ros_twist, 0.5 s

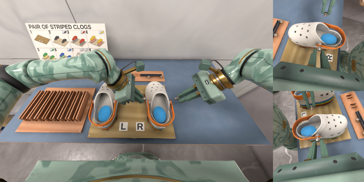R 374 -187 129, 0 58 -82, 100 0 -1, 13. L 374 -17 125, -1 -57 -82, -100 1 0, 13. Base. Head 0 55. Camera 180 0 457, 57 0 -82, 0 -100 0

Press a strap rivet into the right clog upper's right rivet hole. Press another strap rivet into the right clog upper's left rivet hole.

right_twist: {linear: {x: 0.001, y: 0.000, z: -0.025}, angular: {x: 0.00, y: 0.00, z: 0.00}}
right_gripper: {position: 0.010}
left_twist: {linear: {x: 0.000, y: 0.001, z: -0.036}, angular: {x: 0.00, y: 0.00, z: 0.00}}
left_gripper: {position: 0.010}
cmd_vel: {linear: {x: 0.000, y: 0.000}, angular: {z: 0.000}}
head: {pan: 0.00, tilt: 0.00}
